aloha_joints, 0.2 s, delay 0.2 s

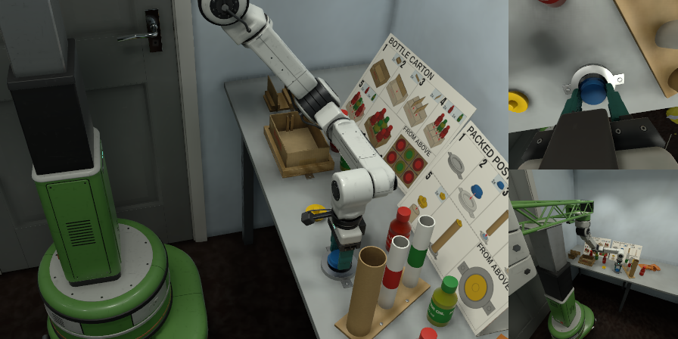R joints 4 38 81 90 -38 -95 -87, 538 -386 41, 0 0 -100, 1 -100 0, 47. Torso joints 530. Base. Camera 137 -1266 1148, 16 73 -66, 98 -20 1
[0.071, 0.666, 1.411, 1.567, -0.662, -1.665, -1.520, 0.50, 0.530, 0.000, 0.000, 0.000]

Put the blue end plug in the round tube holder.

[0.070, 0.655, 1.414, 1.536, -0.649, -1.637, -1.502, 0.40, 0.531, 0.000, 0.000, 0.000]
